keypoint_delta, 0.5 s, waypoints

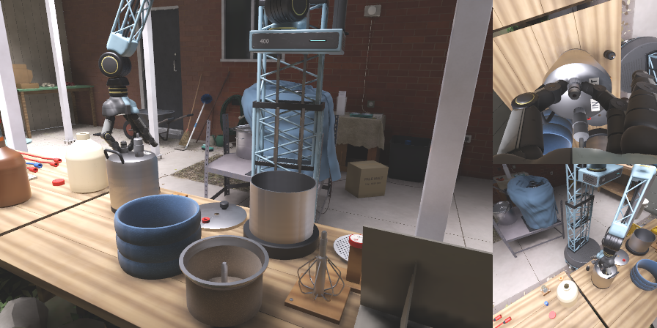R -432 283 1138, 1 100 0, 70 -1 71, 23, tips 0 -25 175, 30 108 170, 0 21 177, -30 104 173. Camera 507, 0 29 96, 100 -1 0

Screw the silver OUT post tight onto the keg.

R502500499482500516513500482t500499500i500499500m500501500r500500500
